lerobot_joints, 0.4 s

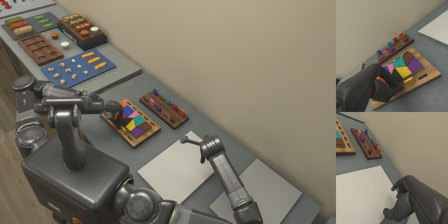R joints 120 84 -104 133 76 -68 43, 392 -298 112, 0 1 -100, 98 18 0, 34, tips 15 13 124, 15 81 126, 6 43 74, -10 40 66, -22 39 60. L joints 89 57 -79 141 57 -81 70, 381 141 79, 2 -3 -100, -97 26 -3, 2, tips 15 -36 124, 24 -52 126, 6 -54 125, -10 -42 56, -22 -42 51. Torso joints 253. Base. Camera -225 -393 986, 63 28 -73, 47 -88 6
{"right_j1.pos": 120.3, "right_j2.pos": 84.0, "right_j3.pos": -104.2, "right_j4.pos": 133.3, "right_j5.pos": 76.0, "right_j6.pos": -68.1, "right_j7.pos": 42.7, "right_grip.pos": 35, "right_thumb_x.pos": 14.5, "right_thumb_y.pos": 13.0, "right_thumb_z.pos": 124.4, "right_index_x.pos": 15.1, "right_index_y.pos": 80.7, "right_index_z.pos": 125.6, "right_middle_x.pos": 6.4, "right_middle_y.pos": 43.1, "right_middle_z.pos": 74.3, "right_ring_x.pos": -10.3, "right_ring_y.pos": 39.9, "right_ring_z.pos": 65.9, "right_little_x.pos": -21.7, "right_little_y.pos": 38.6, "right_little_z.pos": 59.7, "left_j1.pos": 88.5, "left_j2.pos": 56.6, "left_j3.pos": -78.6, "left_j4.pos": 140.7, "left_j5.pos": 57.4, "left_j6.pos": -81.3, "left_j7.pos": 70.3, "left_grip.pos": 2, "left_thumb_x.pos": 14.7, "left_thumb_y.pos": -36.3, "left_thumb_z.pos": 124.0, "left_index_x.pos": 23.7, "left_index_y.pos": -52.0, "left_index_z.pos": 126.0, "left_middle_x.pos": 5.7, "left_middle_y.pos": -54.0, "left_middle_z.pos": 125.0, "left_ring_x.pos": -10.1, "left_ring_y.pos": -42.3, "left_ring_z.pos": 56.1, "left_little_x.pos": -21.8, "left_little_y.pos": -41.6, "left_little_z.pos": 51.2, "t1.pos": 253.1, "forward.pos": 0.0, "left.pos": 0.0, "turn_left.pos": 0.0}

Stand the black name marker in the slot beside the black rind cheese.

{"right_j1.pos": 120.3, "right_j2.pos": 84.0, "right_j3.pos": -104.2, "right_j4.pos": 133.3, "right_j5.pos": 76.0, "right_j6.pos": -68.1, "right_j7.pos": 42.7, "right_grip.pos": 36, "right_thumb_x.pos": 14.7, "right_thumb_y.pos": 12.9, "right_thumb_z.pos": 124.4, "right_index_x.pos": 15.1, "right_index_y.pos": 80.9, "right_index_z.pos": 125.6, "right_middle_x.pos": 6.4, "right_middle_y.pos": 43.1, "right_middle_z.pos": 74.4, "right_ring_x.pos": -10.3, "right_ring_y.pos": 39.9, "right_ring_z.pos": 65.8, "right_little_x.pos": -21.4, "right_little_y.pos": 38.6, "right_little_z.pos": 59.8, "left_j1.pos": 87.1, "left_j2.pos": 56.4, "left_j3.pos": -78.9, "left_j4.pos": 141.2, "left_j5.pos": 54.0, "left_j6.pos": -81.6, "left_j7.pos": 74.1, "left_grip.pos": 0, "left_thumb_x.pos": 16.1, "left_thumb_y.pos": -46.6, "left_thumb_z.pos": 120.7, "left_index_x.pos": 22.1, "left_index_y.pos": -45.5, "left_index_z.pos": 123.7, "left_middle_x.pos": 5.4, "left_middle_y.pos": -50.4, "left_middle_z.pos": 123.7, "left_ring_x.pos": -10.5, "left_ring_y.pos": -41.8, "left_ring_z.pos": 56.5, "left_little_x.pos": -21.1, "left_little_y.pos": -40.7, "left_little_z.pos": 52.0, "t1.pos": 253.1, "forward.pos": -0.1, "left.pos": -0.2, "turn_left.pos": 0.0}
